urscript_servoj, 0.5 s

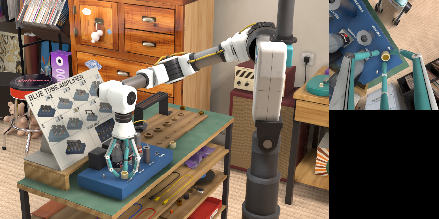R joints 65 14 -77 81 -114 90 152, 502 77 75, 0 4 -100, -2 100 4, 38, tips 0 -24 199, 22 14 199, -22 13 199. Torso joints 488. Base. Camera 148 1747 992, 12 -92 -37, -99 -13 1
servoj([1.1423, 0.2490, -1.3415, 1.4055, -1.9866, 1.5734, 2.6474])
rq_move(200)
set_thumb([0.000, -0.024, 0.199])
set_index([0.022, 0.014, 0.199])
set_middle([-0.022, 0.013, 0.199])
set_torso([0.488])
set_base([0.000, 0.000, 0.0000])

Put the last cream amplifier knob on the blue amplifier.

servoj([1.1875, 0.2531, -1.3150, 1.4412, -1.9486, 1.6301, 2.6690])
rq_move(194)
set_thumb([0.000, -0.027, 0.199])
set_index([0.024, 0.013, 0.199])
set_middle([-0.024, 0.014, 0.200])
set_base([0.000, 0.000, 0.0001])
